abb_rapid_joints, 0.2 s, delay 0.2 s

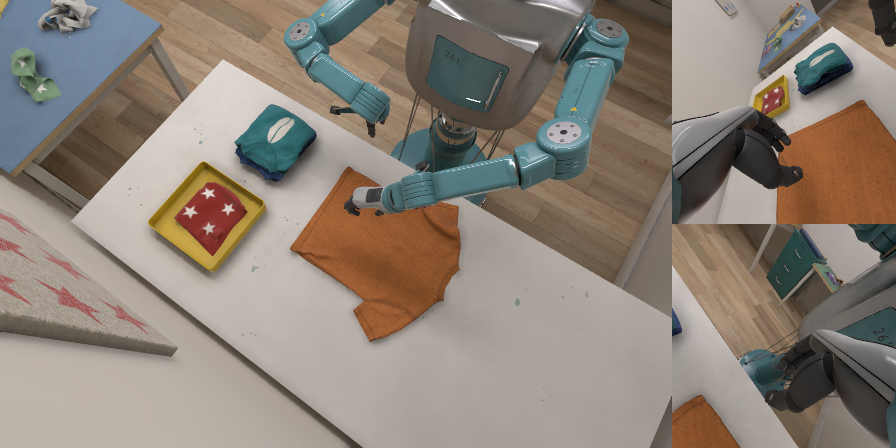R joints 78 28 -70 106 106 -115 -111, 361 -130 184, 12 8 -99, -97 -22 -13, 36, tips 15 22 124, 21 72 125, 4 72 125. L joints 106 12 -114 68 -55 39 152, 576 -18 179, 0 0 -100, -36 93 0, 35, tips 15 -22 124, 21 -72 125, 4 -72 125. Torso joints 309. Base. Camera 935 183 1196, -26 -23 -94, -56 83 -5
T_ROB_R: MoveAbsJ [78.4,28.1,-69.9,106.1,106.2,-115.1,-110.5], vmax, fine, tool0;
T_ROB_R: g_MoveTo 35.5;
T_ROB_R: Set_thumb [15.0,21.8,124.4];
T_ROB_R: Set_index [20.9,72.4,125.4];
T_ROB_R: Set_middle [4.2,72.2,125.3];
T_ROB_L: MoveAbsJ [106.5,12.2,-114.2,67.9,-55.4,38.8,152.3], vmax, fine, tool0;
T_ROB_L: g_MoveTo 35.5;
T_ROB_L: Set_thumb [14.8,-21.8,124.4];
T_ROB_L: Set_index [21.2,-72.3,125.3];
T_ROB_L: Set_middle [3.8,-72.2,125.2];
Set_torso [308.5];
Set_base [0.0,0.0,0.0];

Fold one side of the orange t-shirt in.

T_ROB_R: MoveAbsJ [79.8,30.1,-71.9,104.6,107.7,-111.6,-108.5], vmax, fine, tool0;
T_ROB_R: g_MoveTo 35.7;
T_ROB_R: Set_thumb [15.3,21.6,124.5];
T_ROB_R: Set_index [20.9,72.6,125.4];
T_ROB_R: Set_middle [4.3,72.2,125.3];
T_ROB_L: MoveAbsJ [106.3,12.1,-114.2,67.8,-55.4,38.7,152.2], vmax, fine, tool0;
T_ROB_L: g_MoveTo 35.7;
T_ROB_L: Set_thumb [14.9,-21.5,124.4];
T_ROB_L: Set_middle [3.8,-71.5,125.2];
Set_torso [309.4];
Set_base [0.1,0.0,0.0];
